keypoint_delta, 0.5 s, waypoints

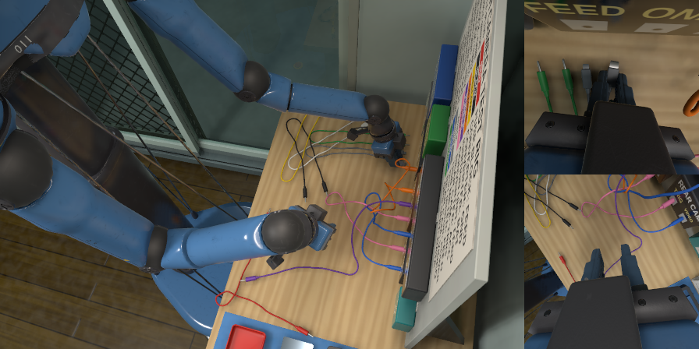R -13 912 356, 30 88 38, 79 0 -62, 28. L 204 1140 631, 31 94 -15, -43 0 -90, 15. Base. Camera 1156, -14 87 47, 99 16 0

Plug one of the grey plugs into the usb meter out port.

R500500500 L498482500506501513494501487
